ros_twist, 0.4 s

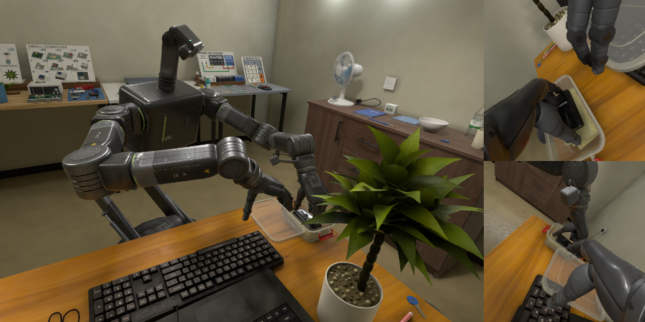R 618 -150 107, 1 8 -100, 47 88 7, 96, tips 15 -12 123, 21 106 124, 4 103 125, -13 104 121, -28 100 105. L 699 -18 40, 0 0 -100, -85 53 0, 66, tips 15 8 124, 15 -102 125, 6 -43 75, -10 -40 66, -21 -39 59. Base. Camera 871 -685 535, -48 76 -43, 83 56 6

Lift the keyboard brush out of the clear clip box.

right_twist: {linear: {x: 0.000, y: 0.000, z: 0.000}, angular: {x: 0.00, y: 0.00, z: 0.00}}
right_gripper: {position: 0.087}
right_thumb: {thumb_x: 0.000, thumb_y: 0.000, thumb_z: 0.000}
right_index: {index_x: 0.000, index_y: 0.000, index_z: 0.000}
right_middle: {middle_x: 0.000, middle_y: 0.000, middle_z: 0.000}
right_ring: {ring_x: 0.000, ring_y: 0.000, ring_z: 0.000}
right_little: {little_x: 0.000, little_y: 0.000, little_z: 0.000}
left_twist: {linear: {x: 0.000, y: 0.000, z: 0.000}, angular: {x: 0.00, y: 0.00, z: 0.00}}
left_gripper: {position: 0.061}
left_thumb: {thumb_x: 0.000, thumb_y: -0.014, thumb_z: 0.001}
left_index: {index_x: 0.000, index_y: 0.016, index_z: -0.001}
left_middle: {middle_x: 0.000, middle_y: 0.000, middle_z: 0.000}
left_ring: {ring_x: 0.000, ring_y: 0.000, ring_z: 0.000}
left_little: {little_x: 0.000, little_y: 0.000, little_z: 0.000}
cmd_vel: {linear: {x: 0.000, y: 0.000}, angular: {z: 0.000}}
